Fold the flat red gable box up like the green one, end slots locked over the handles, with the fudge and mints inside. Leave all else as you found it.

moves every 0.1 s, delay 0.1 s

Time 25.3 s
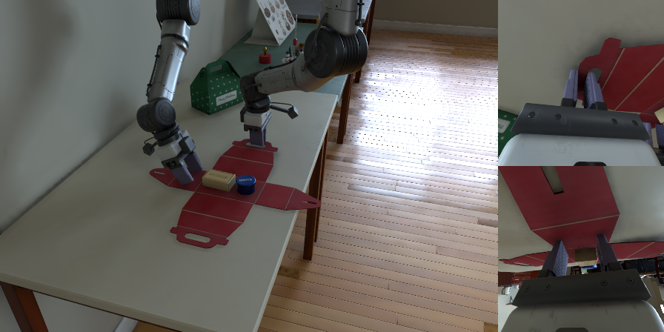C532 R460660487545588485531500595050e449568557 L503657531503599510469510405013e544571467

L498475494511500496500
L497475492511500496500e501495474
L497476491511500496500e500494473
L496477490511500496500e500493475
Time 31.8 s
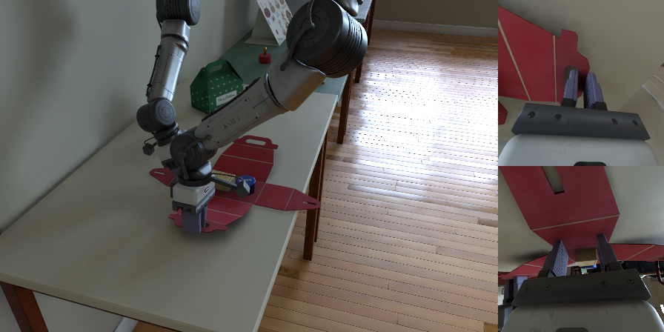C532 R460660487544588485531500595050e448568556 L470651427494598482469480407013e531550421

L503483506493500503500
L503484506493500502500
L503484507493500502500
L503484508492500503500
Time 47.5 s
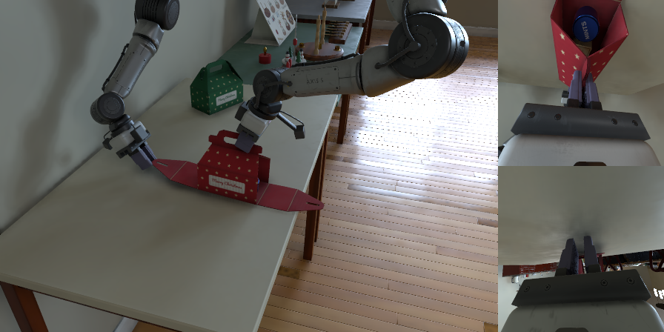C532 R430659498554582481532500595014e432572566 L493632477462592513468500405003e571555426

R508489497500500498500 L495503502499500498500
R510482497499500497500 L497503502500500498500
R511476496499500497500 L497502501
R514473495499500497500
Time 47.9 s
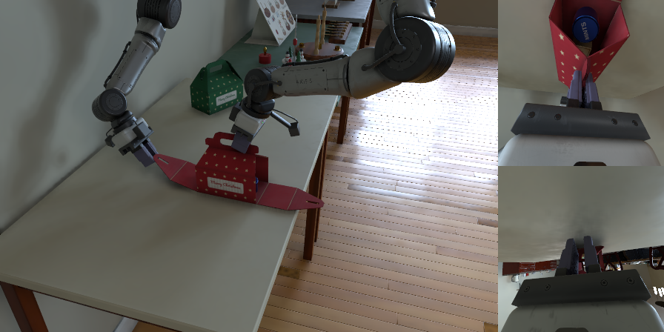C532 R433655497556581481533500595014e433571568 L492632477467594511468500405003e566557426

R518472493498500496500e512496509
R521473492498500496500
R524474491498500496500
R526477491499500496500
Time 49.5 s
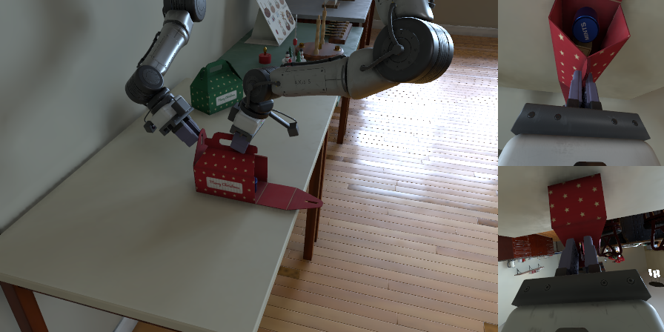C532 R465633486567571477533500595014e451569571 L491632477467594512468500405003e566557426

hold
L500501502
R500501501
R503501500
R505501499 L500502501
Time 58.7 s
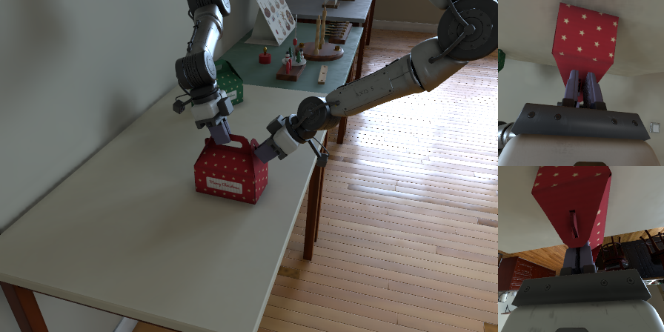C532 R483630480533594489533500595004e468567565 L504635473433570524467500406012e592550435

L497502501e496502498
L498501500e497501498
Le498500499
hold
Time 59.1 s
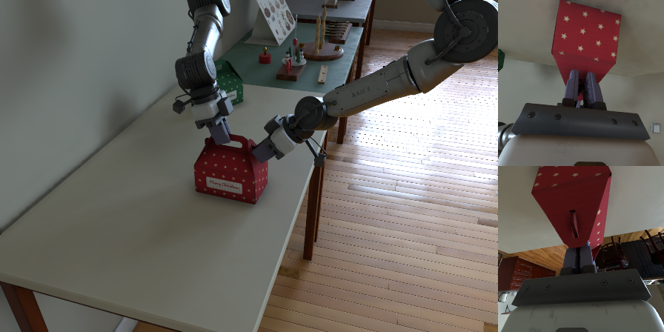C532 R483630480533594489533500595004e468567565 L503635473433570524467500406012e591550435

hold
R500500500500500500540 L504496498
R500500500500500500540 L509491496499500499540
R501500500500500500540 L515486495497499497540
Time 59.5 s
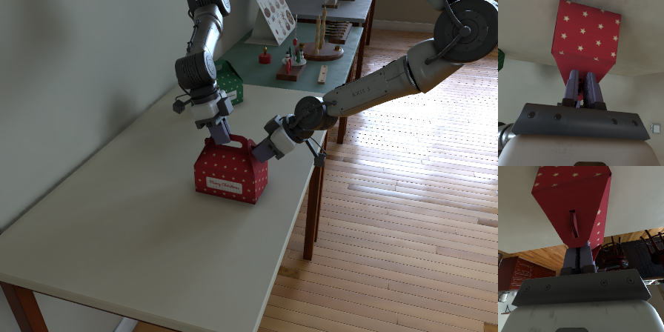C532 R483630480533594489533500595004e468567565 L504634473433571524467500406012e593549434

R500498500500500500540 L517483494496499495540
R497490502500500500540 L521478493494499493540
R492480503500500500540e503497506 L523473491492500491540e513475485
R487470505499500500540 L525470491491500490540e514473486
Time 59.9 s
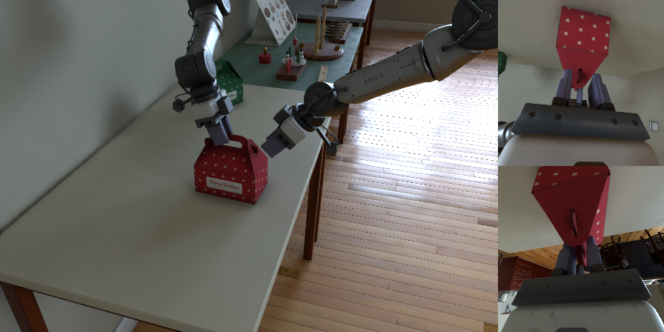C532 R482629480533594489533500595025e468567565 L511627471438576519468497405034e597543432

R481465507498500500540 L525470490491499490540e516474490
R469468512496500499540 L523472491491499491540
R459474516494500498540 L520475493492499492533
R453478518492500498533e471494527 L515481495494499494500
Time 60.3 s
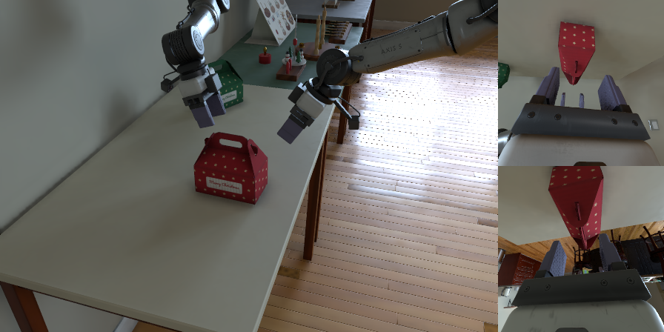C532 R472614484534593485533504594066e463565574 L522614466451587507468489406074e606530428

R455481517492500499500e471493526 L510488496496500495500
R466486513493500499500e476494521 L505494498
R476491508495500499500e483496514
R488496504
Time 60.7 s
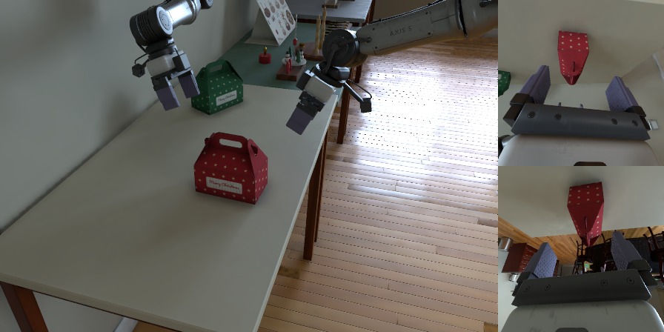C532 R456607490536590475533513594094e453562582 L526609465456590502467486407093e608527427

hold
hold
hold
hold
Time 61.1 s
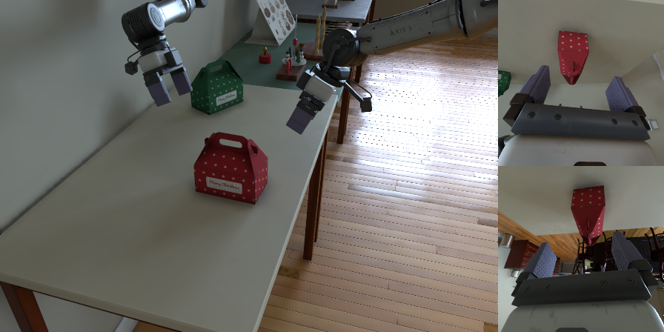C532 R454606490536590474533514593094e452562583 L526609465456590502467486407093e607527427

hold
hold
hold
hold
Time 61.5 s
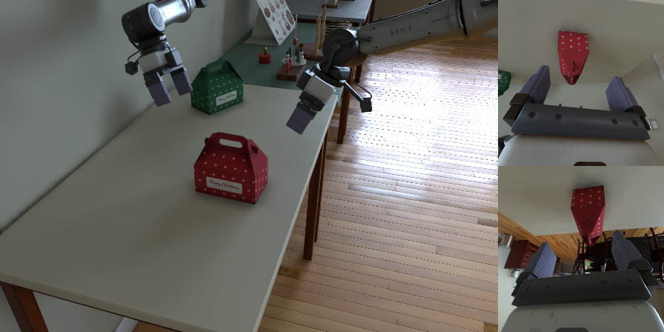C532 R454606490536590474533514593094e452562583 L526609465456590502467486407093e607527427

hold
hold
hold
hold
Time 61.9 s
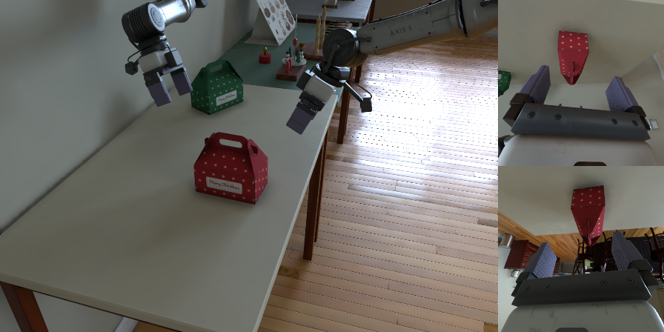C532 R454606490536590474533514593094e452562583 L526609465456590502467486407093e607527427

done
